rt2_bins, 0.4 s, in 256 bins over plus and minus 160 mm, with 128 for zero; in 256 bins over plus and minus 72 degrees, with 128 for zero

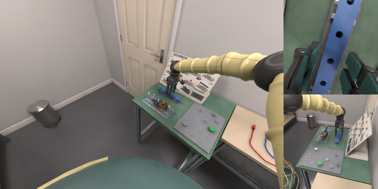R 779 280 45, 0 1 -100, -99 11 0, 44. Camera 114 51 640, 57 45 -69, 63 -78 0

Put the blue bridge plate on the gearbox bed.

0 128 128 117 128 128 128 155
